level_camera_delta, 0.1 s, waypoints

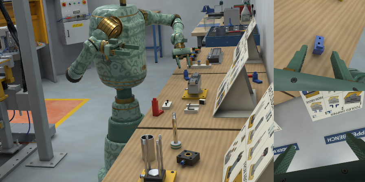R -50 321 1781, 93 13 -34, 34 -4 94, 110. L 248 535 2290, 9 69 -72, -99 -1 -13, 52. Base. Camera 610, -2 28 96, 100 9 0

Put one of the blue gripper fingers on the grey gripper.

R500500500 L499505503490502498500
